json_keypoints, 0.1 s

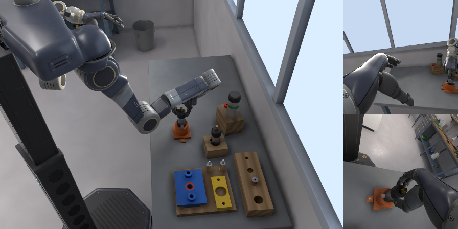R 447 -171 134, 0 0 -100, -36 93 0, 32, tips 14 24 124, 25 71 125, 6 71 125, -10 40 61, -21 39 55. L 402 230 381, 21 -61 -76, -87 23 -43, 96, tips 15 12 123, 21 -106 124, 4 -106 125, -13 -107 122, -28 -104 102. Base. Camera -222 -862 1085, 47 53 -71, 73 -68 -3
{"right": {"points": [447.2, -171.5, 254.3, 456.4, -195.9, 134.3, 437.3, -147.0, 134.4], "thumb": [14.2, 23.5, 124.0], "index": [25.0, 71.0, 125.0], "middle": [5.5, 70.9, 124.6], "ring": [-9.6, 39.8, 61.0], "little": [-20.7, 39.3, 55.1]}, "left": {"points": [377.1, 304.1, 472.7, 351.7, 243.9, 356.6, 453.0, 217.1, 406.2], "thumb": [15.0, 12.0, 123.1], "index": [21.1, -105.6, 124.2], "middle": [4.0, -106.2, 125.3], "ring": [-12.6, -106.9, 121.5], "little": [-28.2, -104.4, 102.2]}, "base": [0.0, 0.0, 0.000]}

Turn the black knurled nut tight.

{"right": {"points": [445.8, -170.9, 253.9, 445.1, -189.3, 133.8, 447.9, -151.7, 133.9], "thumb": [20.4, 65.4, 105.8], "index": [21.3, 48.5, 118.1], "middle": [5.4, 49.5, 115.7], "ring": [-9.6, 39.9, 58.4], "little": [-20.7, 39.2, 53.7]}, "left": {"points": [376.8, 304.2, 472.7, 351.5, 244.0, 356.5, 452.8, 217.2, 406.2]}, "base": [0.0, 0.1, 0.000]}
